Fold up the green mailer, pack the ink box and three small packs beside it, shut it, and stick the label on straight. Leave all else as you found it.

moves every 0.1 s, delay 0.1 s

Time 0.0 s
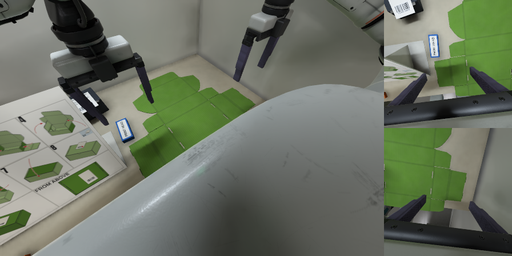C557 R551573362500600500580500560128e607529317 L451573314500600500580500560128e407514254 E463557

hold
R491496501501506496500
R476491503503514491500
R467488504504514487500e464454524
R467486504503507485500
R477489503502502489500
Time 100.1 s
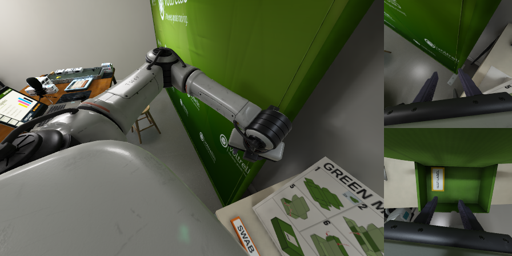C543 R600611126500600500518500402061e531536106 L548601326521588542590500456060e474529345 E548542

R500500500500500500500 L500500500 B500500457
B500500474
R501500501
L499500501
R501500501
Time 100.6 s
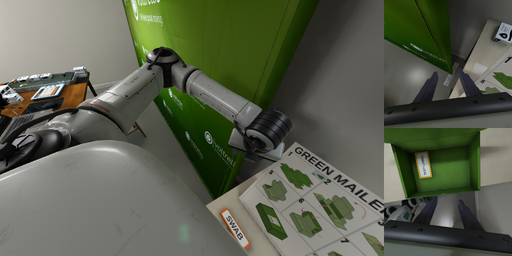C543 R600611126500600500517500402061e528536105 L548601326521588542590500456060e477529345 E548542

hold
hold
R491497526502485503540 L479503517493502507500
R482494553505469507540e516499500 L460505531486503512500
R478492563507463508540e522502499 L470504525489502508500
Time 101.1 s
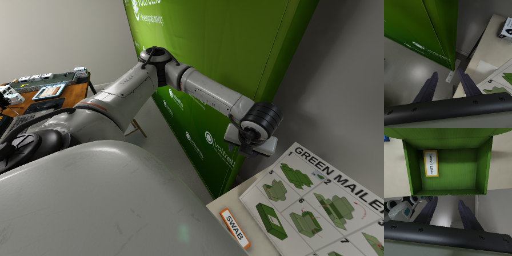C542 R596610137495600503539505408061e532536105 L539602333513593533589504454060e465529348 E548542

R480494562509463507540e527503500 L490502508496501503500
R481496561511464507540e532504502
R479496562512464506540e537506504
R478496563513464505527e539508506
R478497562513464504500
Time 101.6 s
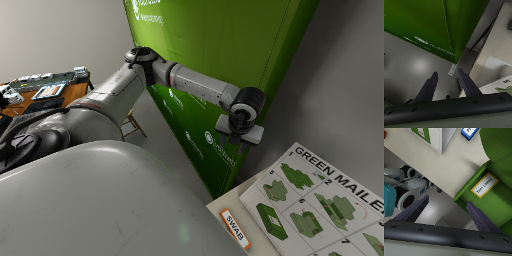C543 R586607168479597511583523450124e545537106 L536603335511595529588504453060e462529349 E548542

R479498561513464502500
R478499561513464501500
R477500561513464501500
R477501560513464500500
R476502559513464499500
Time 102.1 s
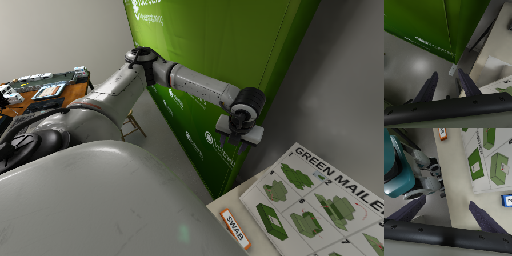C543 R572607204466593514591530528128e581538121 L536603335511595530588504453060e462529349 E548542

R475504558512464498500
R475505558511464497500e555499568
R475506557510464496500e547498578
R475507556509464495500e537498586 L500500500
R473509555508463495500e526500590
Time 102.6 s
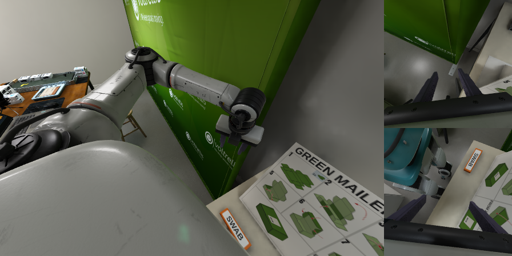C543 R560609231463593506557517580128e605538151 L536603335511595530588504453060e462529349 E548542

R473510555507463495500
R472511554506463495500
R472513554506463494500
R472514554506464494500
R472514554506464495500e470503576
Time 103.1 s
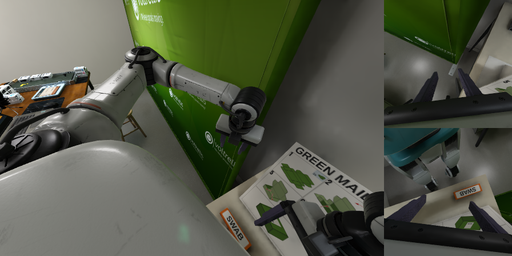C543 R544615260473596492491506599128e609540201 L537602335511595530588504453060e462529348 E548542

R474513551507466496500
R484508532506479497500
R495503512503493499500
hold
R501500501
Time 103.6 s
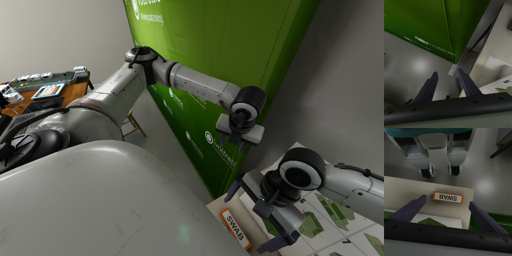C543 R535619276481598489452501588128e597541228 L537602335511595530588504453060e462529349 E548542

hold
hold
R498517499
R496533499
R495537499
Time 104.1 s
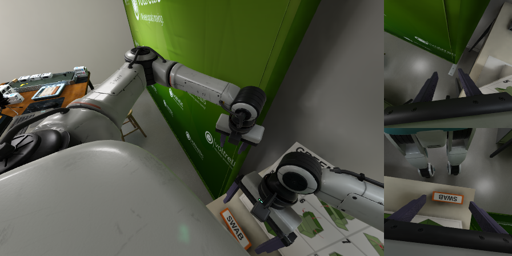C543 R534624276481598490453500588128e597543228 L537602335511595529588504453060e462529349 E548542

R496533499
R497526499
R499519500
R500511500
hold
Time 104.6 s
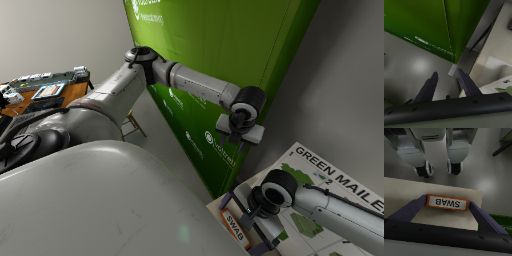C543 R533639276481598490453500588128e594553229 L537602335511595529588504453060e462529348 E548542

hold
hold
hold
R500500500500500500480
hold
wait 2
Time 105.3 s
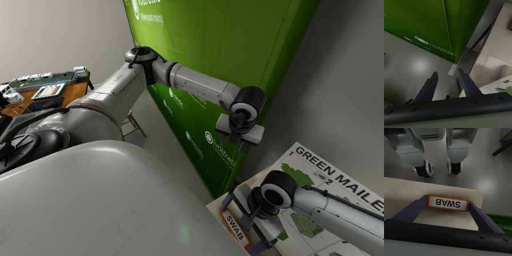C543 R533639276481598490453500588117e594553229 L537602335511595529588504453060e462529348 E548542

R500497500e500494501
R500481500
R501465499500501500500
R505459494500506502500
R511459488501512504500
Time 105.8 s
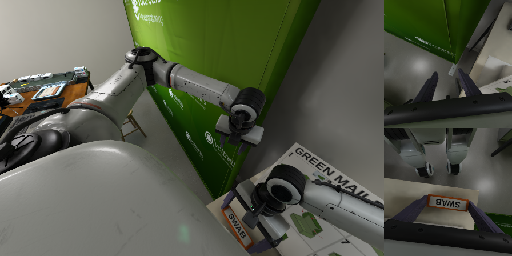C543 R533630275481598491455500589117e596549228 L537603335511595529588504453060e463529348 E548542

R518462477502521508500
R523465468504527512500e534489424
R524469463506529515500e527495408
R522473462506528516500e515499400
R521478461505527516500
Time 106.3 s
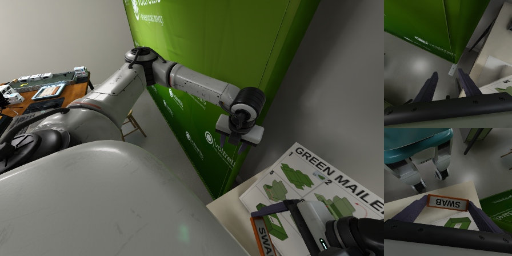C543 R545609258460591515505486599117e611542184 L536603335511595529588504453060e462529349 E548542

R521481461504526516500
R521483459503526517500
R523484456501527517500
R526486454499529517500
R527489452497530517500
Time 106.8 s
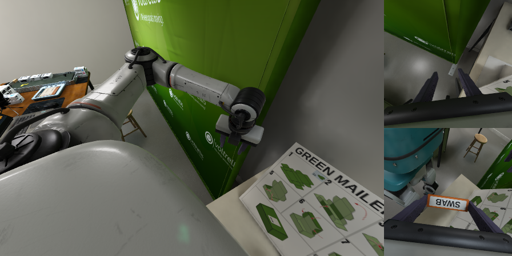C543 R557600238450576541553489584117e599541140 L536603335511595529588504453060e462529349 E548542

R529492451495531516500e430485441
R530495450492532515500e431487456
R531497449490532514500e436488469
R532500447488532513500
R532504446486532512500
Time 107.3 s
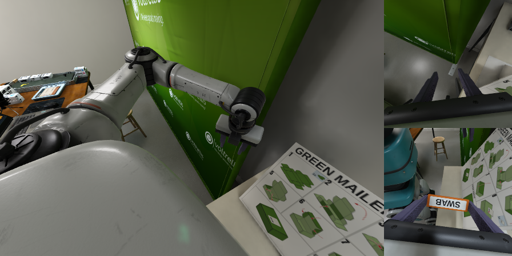C543 R573596211462570560591517538117e562533110 L537603335511595529588504453060e462529349 E548542

R532506446484532510500
R531508446483532508500
R531511445482531506500
R530513443482531503500
R529514443481532501500
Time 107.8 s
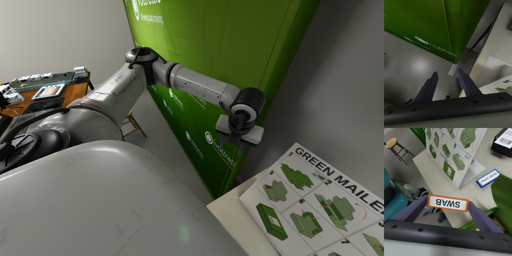C543 R591601178489585552588532466117e538520107 L536603335511595529588504453060e462529349 E548542

R527516442481532500500
R526517442481531498500e493476508
R524519441481531497500e499476509
R521521441481531495500e507473511
R515517452485525494500e510477511
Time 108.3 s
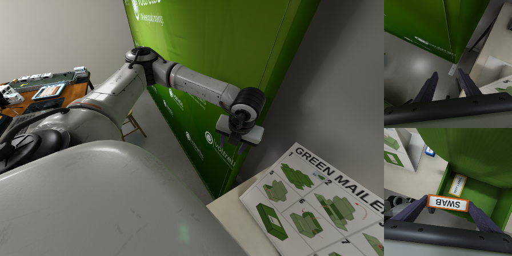C543 R604610149512597522556511418117e534508111 L537603335511595529588504453060e462529349 E548542

R507508477492513496500e506488506
R502502495e503497502
hold
hold
hold
R500518500
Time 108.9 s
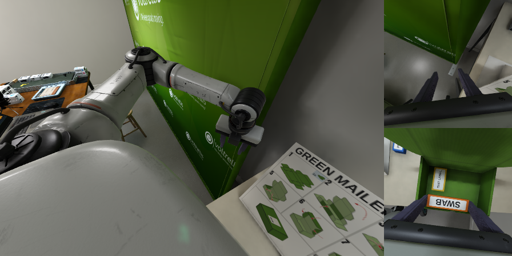C543 R607613140519598509541500409117e537502113 L537603335511595529588504453060e462529349 E548542

R500536499
R501540499
R501535499
R499530500
R499526500
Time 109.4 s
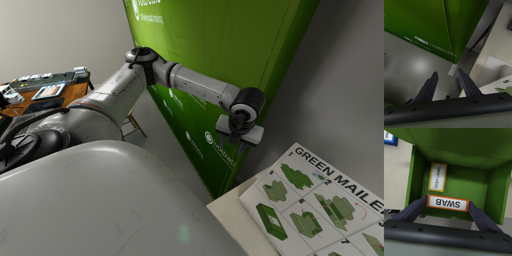C543 R607629140519598509542500409117e548508112 L536603335511595529588504453060e462529349 E548542

R500521500
R501515500
R500508500
hold
hold
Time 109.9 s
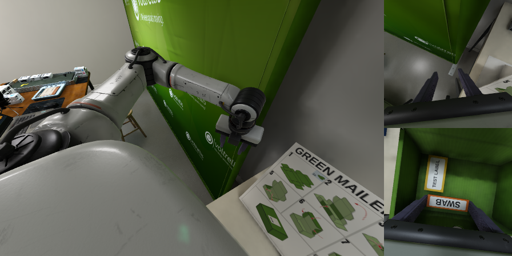C543 R607639140519598509541500409117e555513112 L536603335511595529588504453060e462529349 E548542

hold
hold
R500500500500499500510
R500500500500499500507
hold
hold
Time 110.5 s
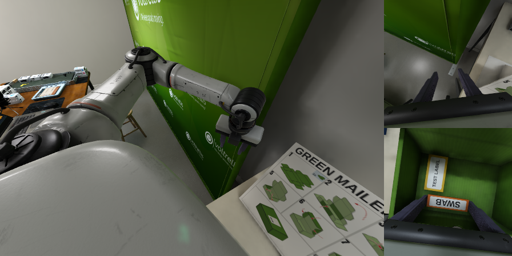C543 R607639140519598509542500409127e555513112 L537603335511595529588504453060e462529349 E548542

R500498500
R500488500e490495499
R500475499e482489500
R500463500e474483501
R500455500e470481503
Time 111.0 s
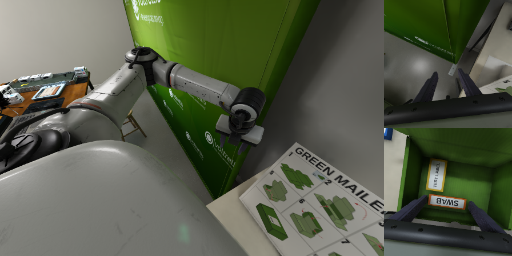C543 R607629140519598509542500409124e548508112 L537603335511595529588504453060e462529349 E548542

R500450501e468482504
R500452501e469486504
R500470501
hold
R500500500
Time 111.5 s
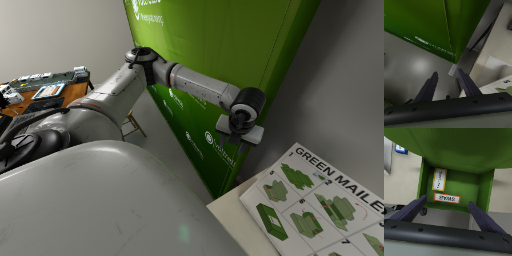C543 R607610140519598509542500409124e536501114 L537603335511595529588504453060e463529348 E548542

hold
R502496501502502501460
R511477506512506502460
R519456513525510503460
R519443519532511503500
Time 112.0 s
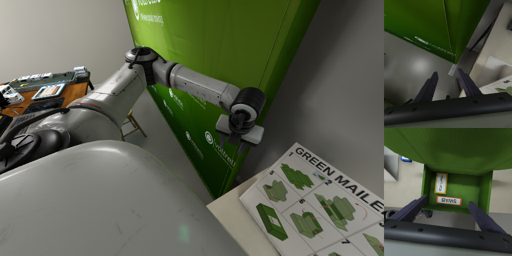C543 R611600143518595525534518408124e532506111 L536603335511595529588504453060e462529348 E548542

R515438522534510503500e487534488
R512437523535509503462e491545487
R509436525535508503500e496558487
R508436526535507503500e503564490
R507436527534506503500e509563495
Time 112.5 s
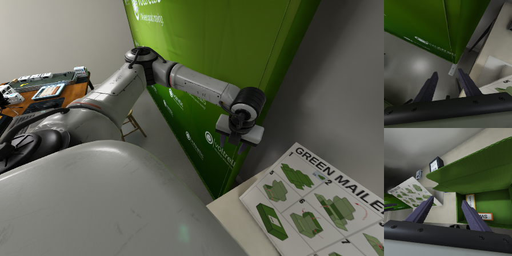C543 R617566155522563575517573434081e528533105 L536603335511595529588504453060e462529349 E548542

R508438530534504503500e517561501
R509440533533502503500e524560506
R511443537531499502500e534556512
R514450540529497502500e539550516
R519460545523493502500e542528514
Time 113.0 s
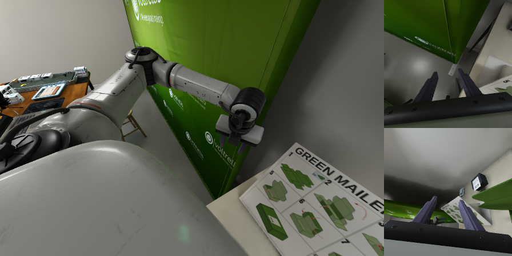C543 R622537172522517596512597480065e538558108 L537603335511595529588504453060e462529349 E548542

R522474549516490502500e547513514
R525493549507487502500e551498514
R527510548499485502500
R526527544491484502500
R523539539484484501500
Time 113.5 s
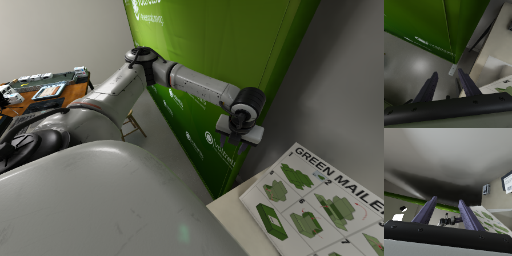C543 R636533200495504600508600496065e571557117 L537603335511595530588504453060e462529349 E548542

R520548534479484500500
R517554529475484500500
R513559523472485501500
R509562519470486500500e538469544
R505564515468487499500e533484546
